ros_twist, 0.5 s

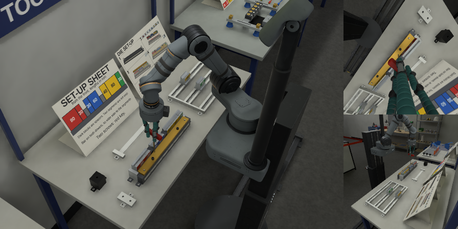R 388 205 1059, 0 0 -100, 13 99 0, 27. Base. Camera -223 1033 2295, 36 -58 -73, -85 -53 0

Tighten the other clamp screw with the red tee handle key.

twist: {linear: {x: -0.005, y: 0.019, z: -0.004}, angular: {x: 0.00, y: 0.00, z: 0.00}}
gripper: {position: 0.017}
cmd_vel: {linear: {x: 0.000, y: 0.000}, angular: {z: 0.000}}
